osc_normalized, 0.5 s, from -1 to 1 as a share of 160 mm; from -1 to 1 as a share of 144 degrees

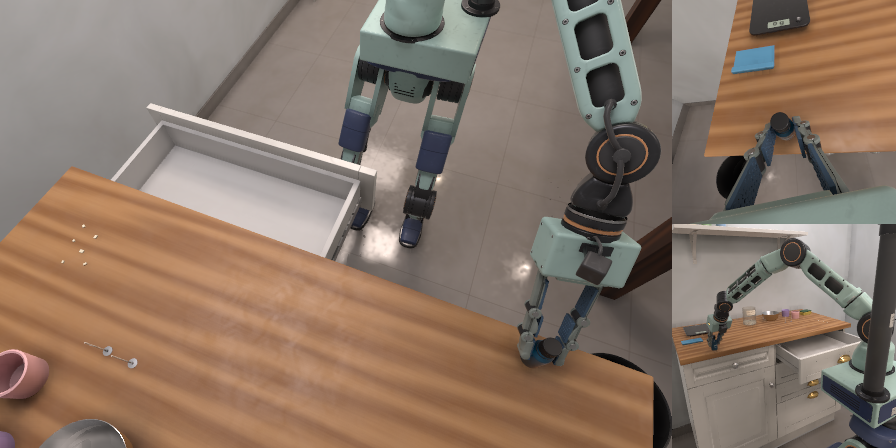R 662 388 948, 60 11 -79, 18 -98 1, 31. Camera 876 181 1514, -45 -22 -87, -38 92 -4

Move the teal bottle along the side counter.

[0.011, -0.100, 0.129, 0.000, 0.000, -0.007, 1.00]
